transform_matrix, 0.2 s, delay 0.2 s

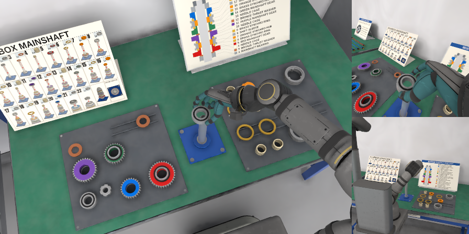R 477 21 222, -15 56 -81, 97 25 0, 29, tips 13 13 104, 13 72 105, 5 38 53. Base. Camera 151 165 983, 41 -9 -91, -31 -95 -5
matrix: -0.201 0.968 -0.148 0.477 0.789 0.250 0.561 0.021 0.580 -0.004 -0.814 0.222; gripper: 0.029; thumb: 0.013 0.013 0.104; index: 0.013 0.072 0.105; middle: 0.005 0.038 0.053
base: 0.000 0.000 0.000

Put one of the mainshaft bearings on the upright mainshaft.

matrix: -0.209 0.967 -0.149 0.475 0.784 0.256 0.565 0.012 0.584 0.001 -0.812 0.220; gripper: 0.014; thumb: 0.014 0.029 0.101; index: 0.014 0.056 0.104
